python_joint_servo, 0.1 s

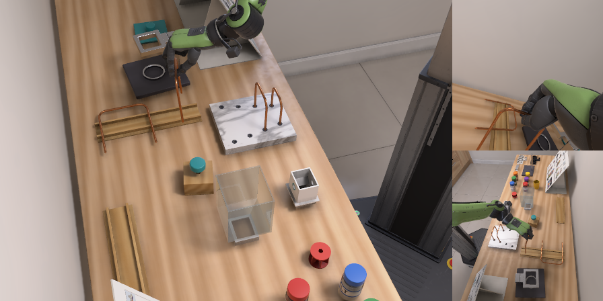R joints -37 76 102 -61 118, 372 -604 182, 22 -27 -94, 40 -85 34, 0, tips 15 41 124, 24 50 125, 6 51 125, -10 41 61. Torso joints 892. Base. Camera 1135 94 1067, -53 -38 -76, -58 82 0
arm.servo_j([-0.641, 1.323, 1.788, -1.072, 2.058])
arm.gripper.move(0.000)
arm.move_thumb(0.015, 0.041, 0.124)
arm.move_index(0.024, 0.050, 0.125)
arm.move_middle(0.006, 0.051, 0.125)
arm.move_ring(-0.010, 0.041, 0.061)
torso.move(0.892)
base.move(0.000, 0.000, 0.000)

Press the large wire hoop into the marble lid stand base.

arm.servo_j([-0.610, 1.298, 1.783, -1.076, 2.017])
arm.move_thumb(0.016, 0.043, 0.123)
arm.move_index(0.024, 0.048, 0.124)
arm.move_middle(0.006, 0.051, 0.124)
base.move(-0.047, 0.000, -0.025)
